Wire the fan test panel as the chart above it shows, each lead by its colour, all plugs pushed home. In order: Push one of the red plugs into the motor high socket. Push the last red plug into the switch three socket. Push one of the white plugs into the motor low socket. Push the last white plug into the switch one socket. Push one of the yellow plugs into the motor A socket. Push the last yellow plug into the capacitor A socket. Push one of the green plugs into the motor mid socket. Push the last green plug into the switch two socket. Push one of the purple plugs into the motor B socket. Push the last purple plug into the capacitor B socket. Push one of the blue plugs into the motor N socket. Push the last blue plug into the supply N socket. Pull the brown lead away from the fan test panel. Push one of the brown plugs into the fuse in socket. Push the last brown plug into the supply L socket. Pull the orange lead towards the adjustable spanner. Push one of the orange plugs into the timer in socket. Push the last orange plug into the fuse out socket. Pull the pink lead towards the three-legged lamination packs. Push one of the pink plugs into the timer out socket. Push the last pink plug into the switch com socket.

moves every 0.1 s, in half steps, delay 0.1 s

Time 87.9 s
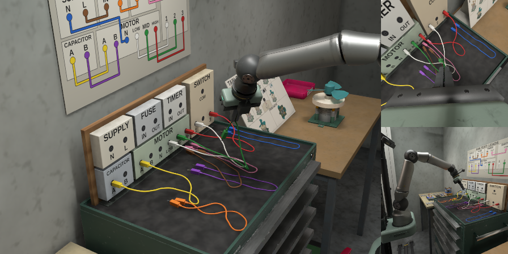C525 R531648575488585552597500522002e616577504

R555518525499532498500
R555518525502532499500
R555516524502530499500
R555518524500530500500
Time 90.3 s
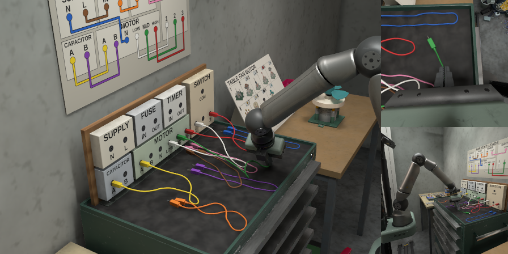C525 R559688577525585547589499454002e607583514

hold
hold
hold
R500500500500500500520
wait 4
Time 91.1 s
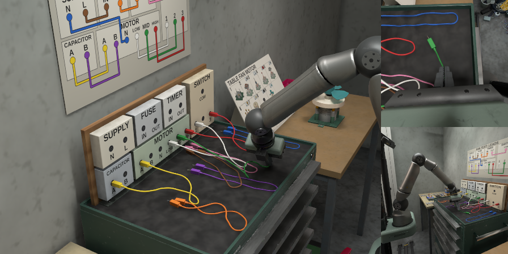C525 R559688577525585547589499454002e607583514

hold
hold
hold
R502490504
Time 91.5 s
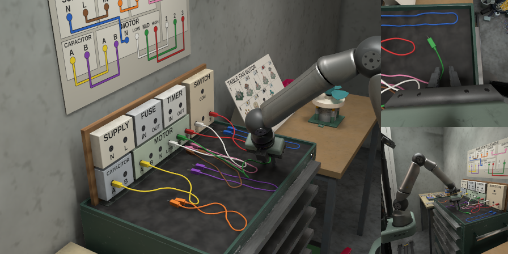C525 R559688577525585547589499454022e607583514

R503470507
R504452514501498502500
R505444522501494502500
R507450530502486499500
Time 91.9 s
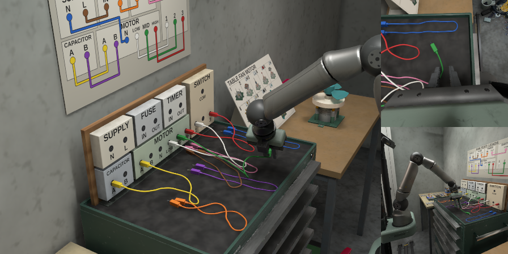C525 R560681579523585548590500456022e610581512

R502460534505474498500
R500468535505470498500
R503474531504470498500
R502478528504476498500
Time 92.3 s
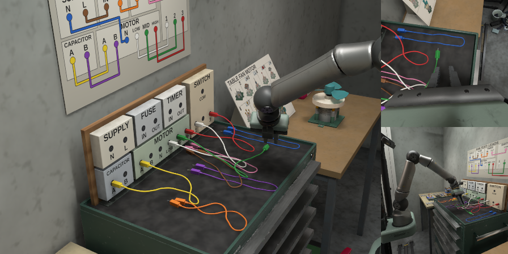C525 R561672586515583554596500473022e615579508

R500484520504482500500
R499492513503488501500
R502496505
hold
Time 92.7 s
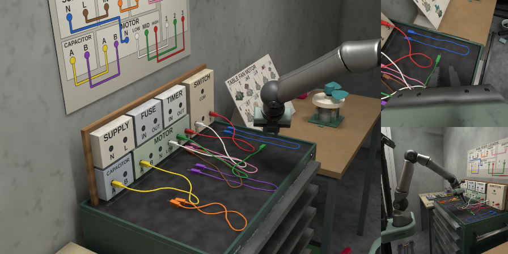C525 R561669590508582557599500485022e618578506

R500500500
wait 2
R491500504500504500500
R482498508500510500500
R470498516499518498500
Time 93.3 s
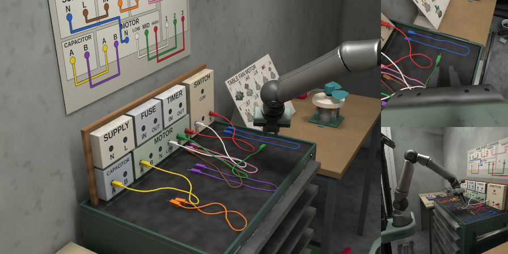C525 R560669591509582557599500484022e617578507

R465496520500524500500
R464498518500524500500e467522543
R469498514500520500500
R475498513500514500500
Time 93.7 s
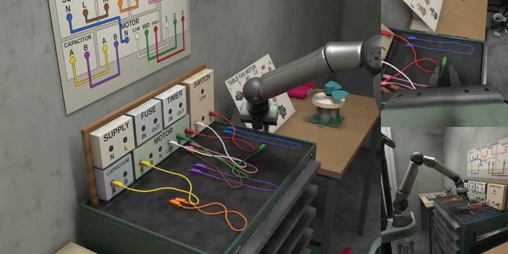C525 R553668594518582554595500469022e610582515

R482498508500510500500
R491498504500506500500
hold
R500500500
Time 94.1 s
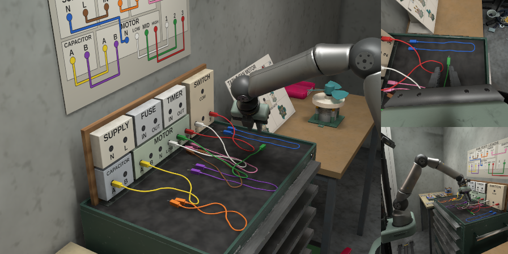C525 R549668597523582552592500460022e606585519

hold
hold
R509518509500500500506
R518538516500498500500
R526552523500496500500
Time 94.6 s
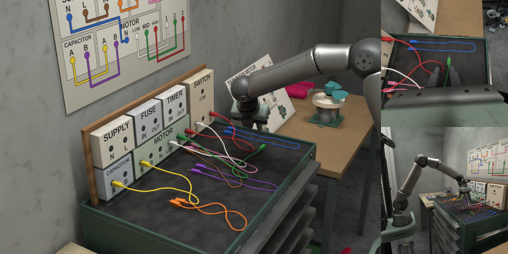C525 R550669597523582552592500460028e606586520

R529558524500494500500
R526556523
R521548521500496500500
R514540516
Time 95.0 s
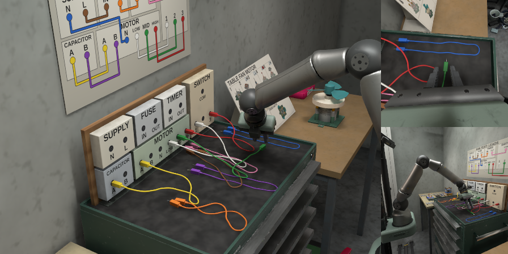C525 R556681602521582553593500464028e605588524

R507530510
R502518504
R501508502
hold
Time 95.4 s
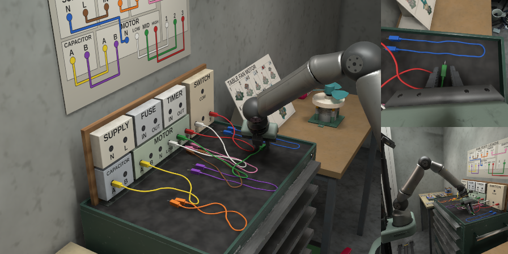C525 R558688605521582553594500465028e604590527

hold
R499500498500500500472
hold
hold
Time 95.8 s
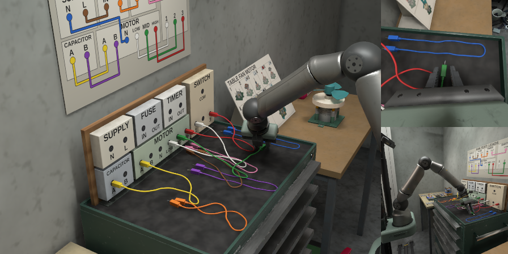C525 R558689605521582553594500465014e604590527

hold
hold
hold
R499478498
R496452495
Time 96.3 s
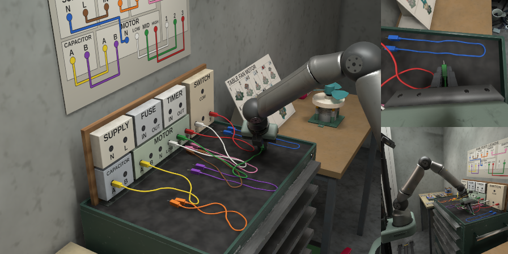C525 R558688605521582553594499465012e604590527

R492432497500498500500e522484481
R486428504502492499500e523484483
R483446510500480500500
R479468516500468500500
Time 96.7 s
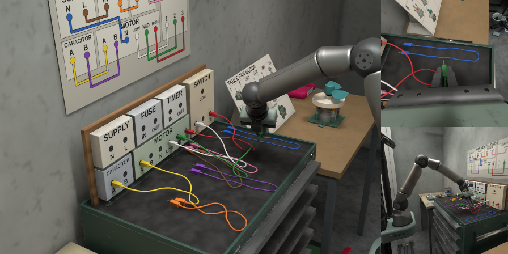C525 R555674605518582555595500470012e608586523

R478482523501464502500
R474484525501464502500
R472486526500464500500
R470490527502464499500
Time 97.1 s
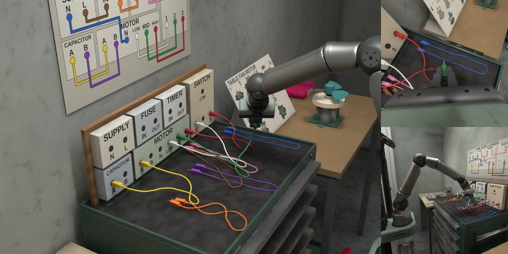C525 R550669610502582557600500496012e612585522

R470494527503464501500
R469496523501464502500
R469496523500464500500
R468498521500464500500
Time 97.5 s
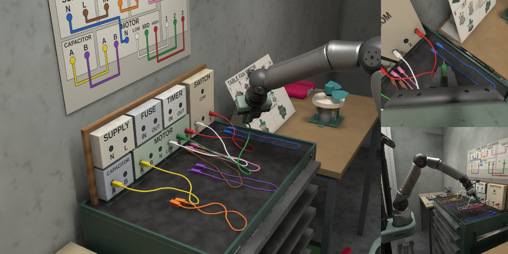C525 R543668616486581556597500524012e614586526

R468498521500464500500
R465498520501464502500e522524543
R462498522501464502500e522530549
R460498523500464500500
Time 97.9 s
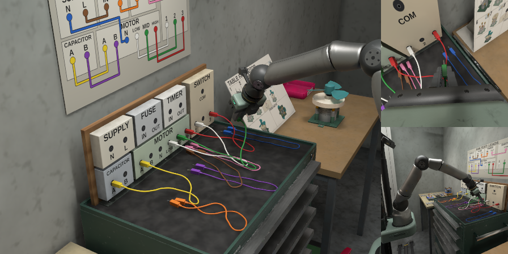C525 R535668620471581550587500550012e618591534

R459500521500464500500
R459500521501464502500
R461502520501464502500
R463506519502466499500
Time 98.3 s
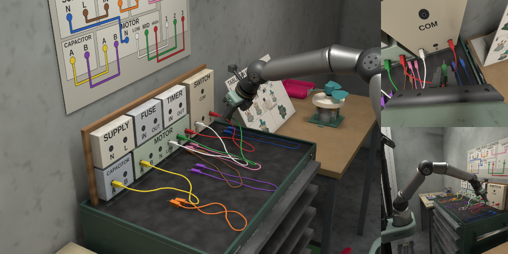C525 R526667625458581540569500572012e621599546

R466514517502472499500
R471522513500478500500
R475526513
R477528513500496500500
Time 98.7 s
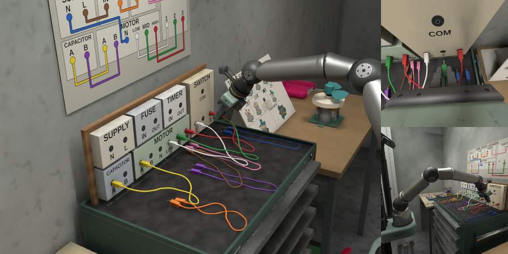C525 R519671629451581532554500584012e620610556

R484518507
hold
hold
hold
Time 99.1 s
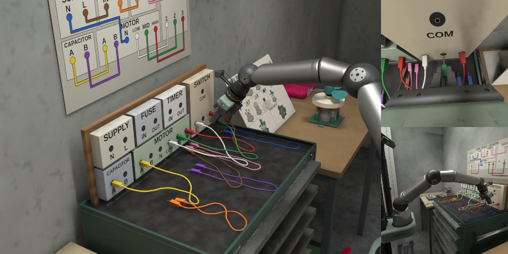C525 R516674630451581531553500585012e617614558

hold
R492500506
R483500510
R481502511
R483498512501502502500
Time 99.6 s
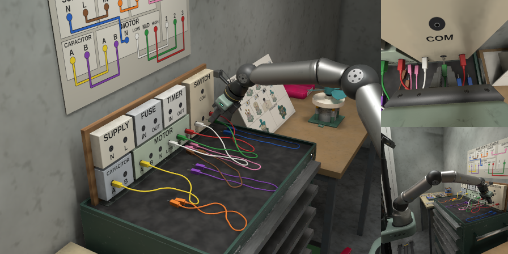C525 R514674631451581531553500585012e615615559

R480500514
R476500515502500504500
R474500516
R471500518504500505500
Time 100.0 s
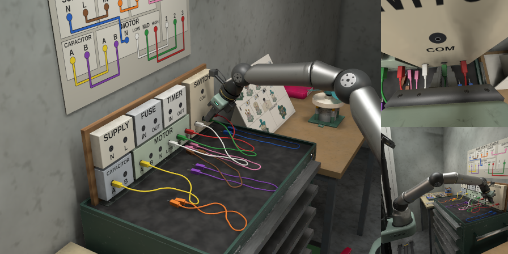C525 R511674634450581531553500585012e611619560

R472502517
R478500514
hold
hold
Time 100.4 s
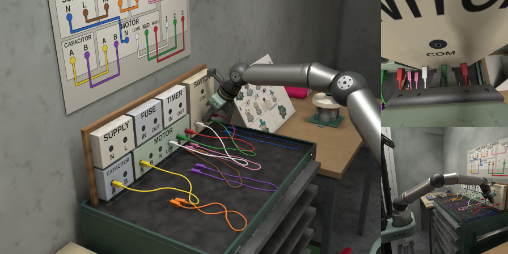C525 R510674634451581531553500585012e609621560

R490500507504500505500
R498500501501500502510e512498503
R500500500
hold
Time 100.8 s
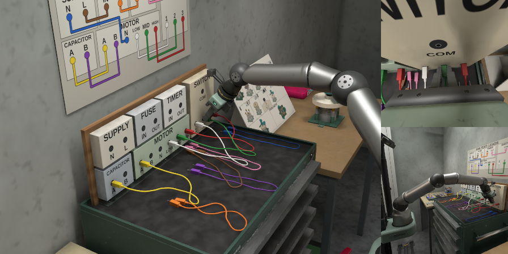C525 R510674634451581531553500585020e610620561

hold
R502498499
R509480491
R517462479
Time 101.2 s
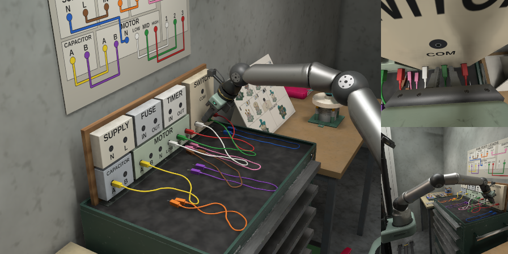C525 R510674634450581531553500585022e610620561

R518458452502498499500
R512464424500496500500
R505474404500494500500
R501488394499494498500
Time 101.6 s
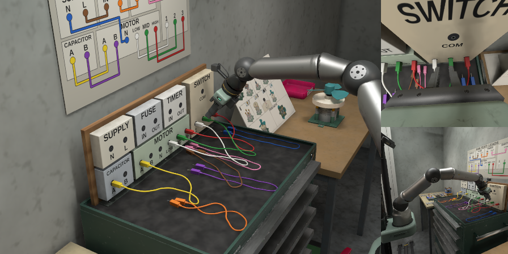C525 R513666624450581531552500585022e617609555

R499494391499494498500
R497492392499494498500e517452451
R497492392497494499500
R499494395497494499500
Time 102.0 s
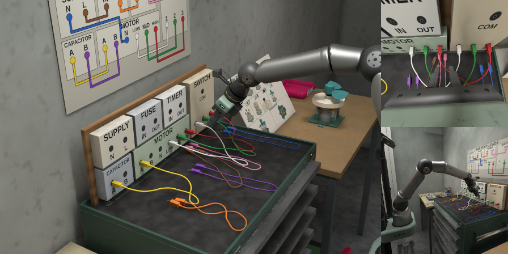C525 R513663600449581529548499588022e621596543

R499492400499494498500
R497494411499494498500
R497496431
R498496452500496500500
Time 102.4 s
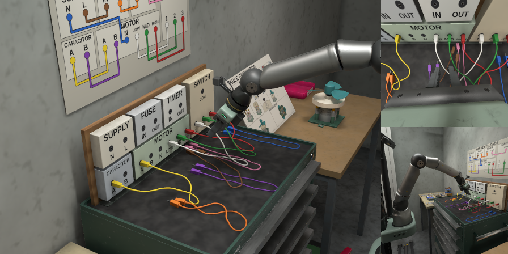C525 R512662578449582526544499590022e623587531

R499498474
hold
hold
hold
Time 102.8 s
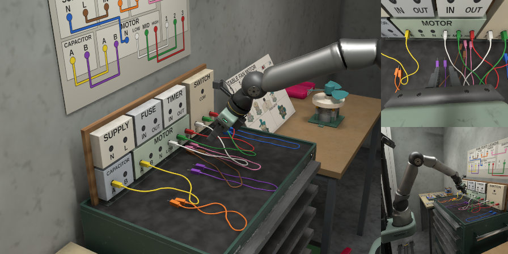C525 R512662571448582525543499590022e623585527

R500500500
hold
R497504499
R490518498498502501500
R482536495
R474550492500502500500e466514513
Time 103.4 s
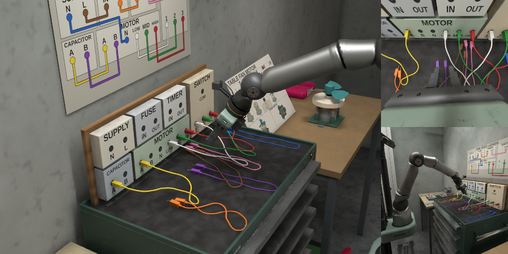C525 R511663571448582525543500590022e622585527

R469558490500504500500e457516513
R467562491500504500500e451516509
R467560491500504500500e450516505
R474552490e455516503
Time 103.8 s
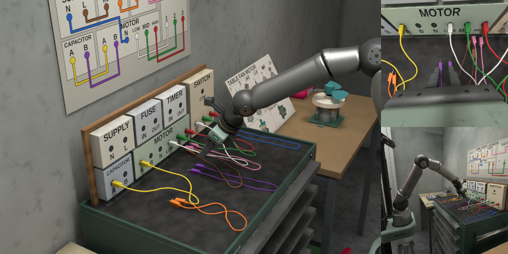C525 R505676569449582526545500589022e613589530

R480544494e464514503
R487536499e471512504
R490530502e478512505
R495518502e488508503
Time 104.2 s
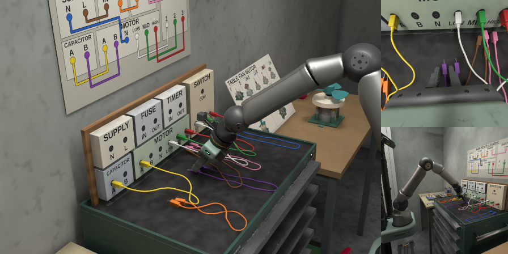C525 R500686568449582526547501589022e605592531

R498508501500502500500e494502501
hold
hold
hold
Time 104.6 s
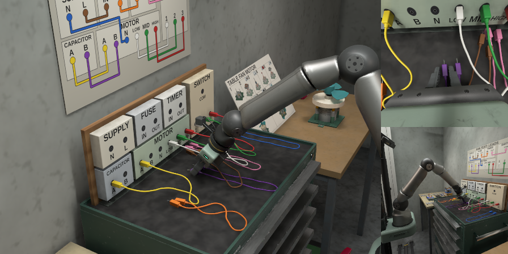C525 R499689568449582527547500588022e603593531

R501500502500500500478
hold
hold
R500500500
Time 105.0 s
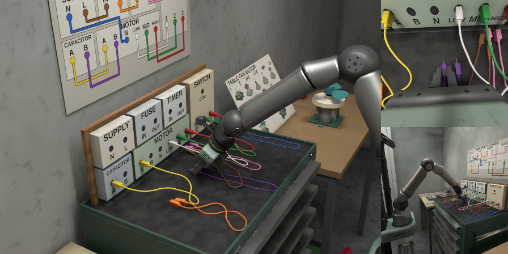C525 R499689568449582527547500588012e603593532

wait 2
R504482498
R505460496500502500500
R504436494
R497422493501504502500
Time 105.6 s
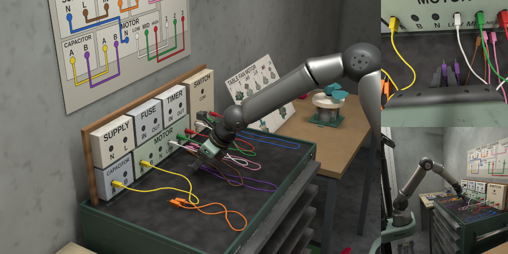C525 R500683567449582527548500588012e605591530

R475426487501506502500
R443442480503506501500
R422468478502506499500
R417492481500504500500e438532508
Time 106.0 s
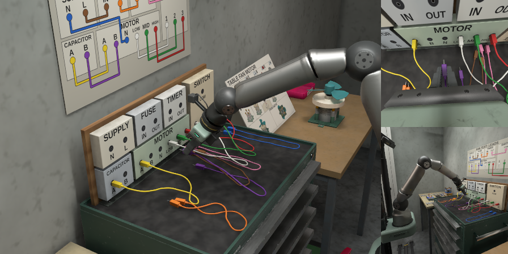C525 R491668564450581530552500586012e605589526

R425514490501504502500e440538514
R443528500
R462528504
R475524509
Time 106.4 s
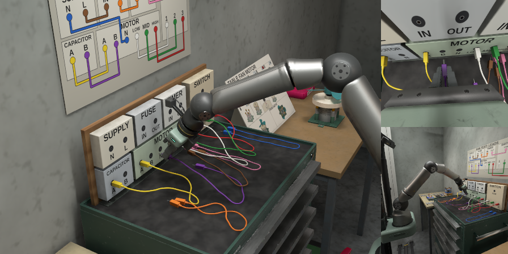C525 R477672562451581532553500584012e592597529

R488514508
R495504504
hold
hold
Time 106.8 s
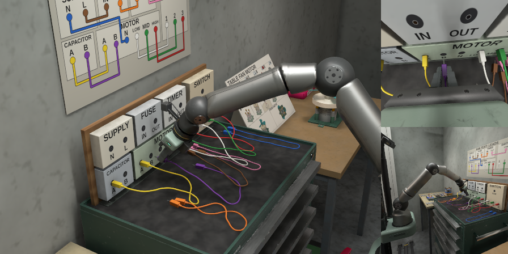C525 R474674564450581532553500585012e588600530

hold
R494498505
R484498509
R481500511
R483502512
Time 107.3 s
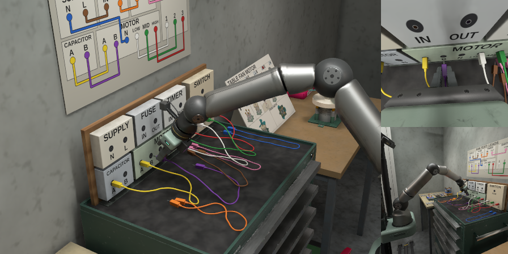C525 R472674565450581531553500585012e587601531

R482500513
R478498514502500504500
R474498516502500505500
R472498517
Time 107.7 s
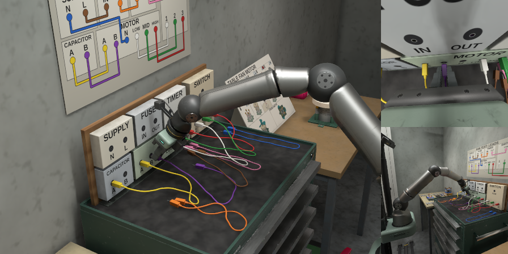C525 R469674567451581531553500585012e584605532

R476498515
hold
R480500514
hold
R482500513
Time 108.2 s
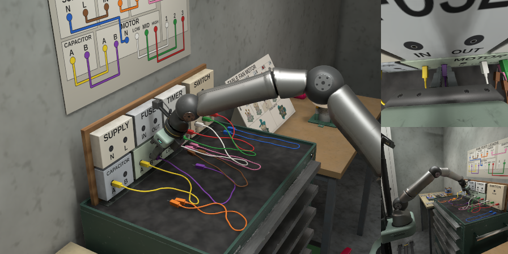C525 R468674568451582531554500584012e582606533

R490500507502500505500
R499500503502500504510
R500500500
hold
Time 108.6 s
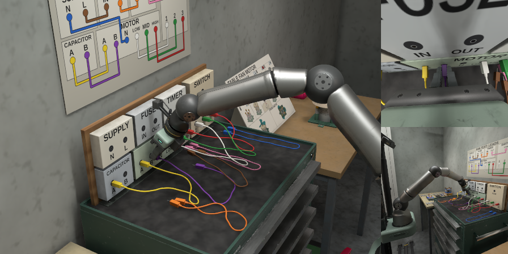C525 R468674568451581531554500584012e583605532

hold
hold
R500500500500500500500
hold
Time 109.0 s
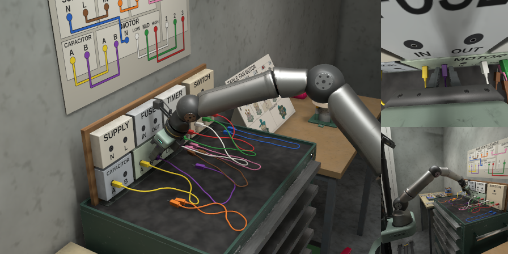C525 R468674568450581531554500584022e583605532

hold
R502498499
R507484497
R518470492
R538460487
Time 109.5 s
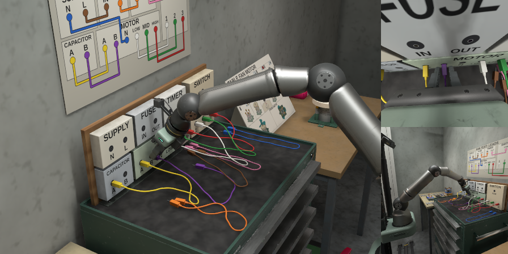C525 R469672567450581531554500584022e584604532

R555460486
R574470489e567452487
R585482490499500498500
R589488493
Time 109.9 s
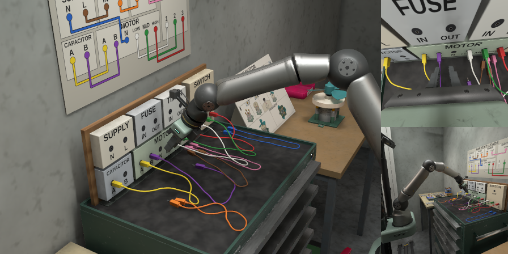C525 R483665564450581531554500584022e595595528

R588490491
R581492494499500498500
R568494496
R550496495
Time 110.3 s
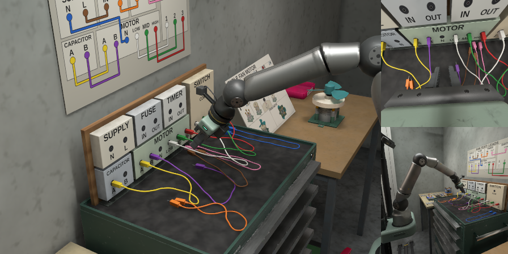C525 R502662563451581531554500584022e611585521

R536496497497500499500
R519498498
R507500501499500498500
hold
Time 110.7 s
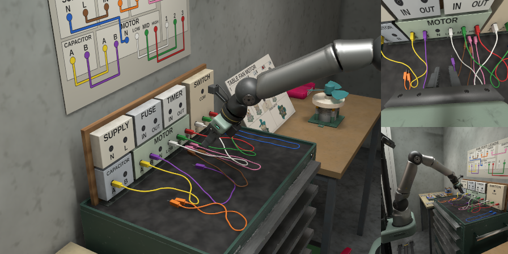C525 R509662562451582530554501584022e617581517

hold
hold
R505506511500496500500
R510514522500490500500
R517522534500486500500
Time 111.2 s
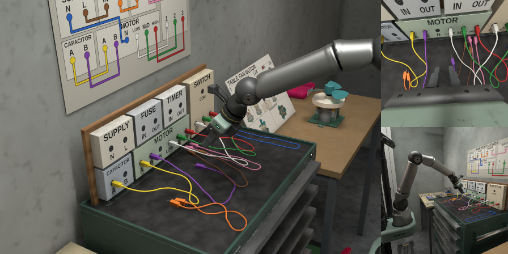C525 R509662563451582530552500585022e618582518

R519524537500486500500
R517520532500488500500
R510514522500490500500e518516536
R506508513500494500500
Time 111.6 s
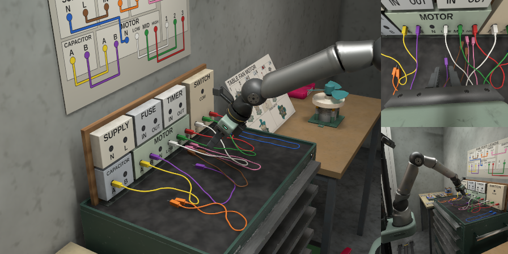C525 R513667570449582525544500590022e621585526

hold
hold
R500500500
hold
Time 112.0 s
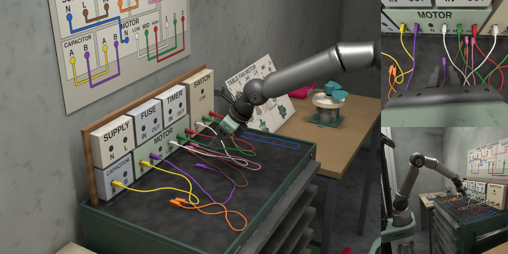C525 R513668572448582523541500591022e623586529

hold
R490516492500502500500
R479536488500504500500
R472552502
